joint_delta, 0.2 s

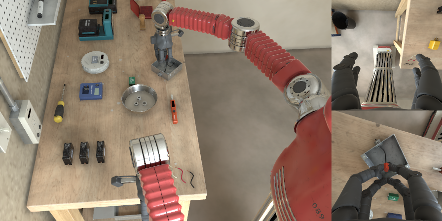R joints 49 77 -47 51 -98 86 46, 387 -765 75, 0 0 -100, -27 96 0, 5, tips 19 -11 144, 18 10 145, -18 5 145, -18 -4 145. L joints 98 10 -84 88 -84 98 -11, 469 -38 249, 0 0 -100, 0 -100 0, 126, tips 18 74 147, 18 -74 147, -18 -74 147, -18 74 147. Torso joints 505. Camera 468 302 1055, -6 -62 -78, -100 8 1

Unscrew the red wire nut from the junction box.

R474522496541526484234495t500523486i500465478m500464474r500537473 L500499500498500500500500
